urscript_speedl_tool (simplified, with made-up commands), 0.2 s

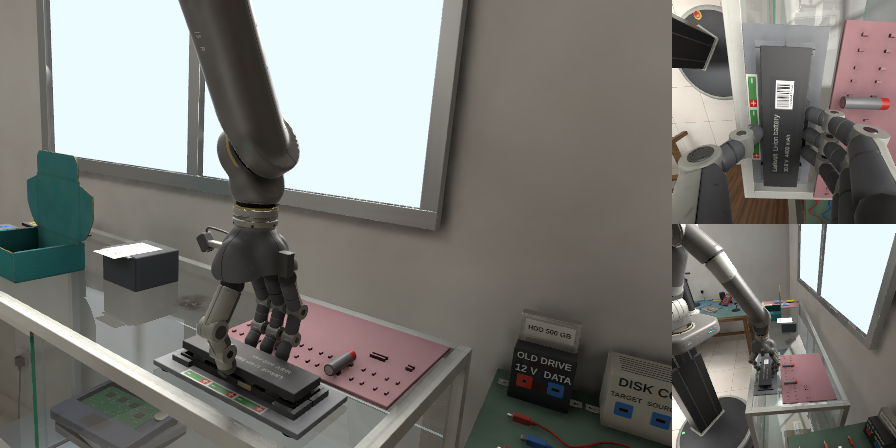R -97 305 608, 0 100 0, 57 0 82, 54, tips 0 -41 176, 30 36 178, 0 36 178, -30 36 178. Base. Camera 352, 2 19 98, 100 -8 0

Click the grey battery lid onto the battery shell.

speedl(in_tool([0.001, 0.000, 0.007, 0.00, 0.00, 0.00]), a=5)
rq_move(190)
set_thumb([0.000, 0.000, 0.000])
set_index([0.000, 0.000, 0.000])
set_middle([0.000, 0.000, 0.000])
set_ring([0.000, 0.000, 0.000])
set_base([0.000, 0.000, 0.00])
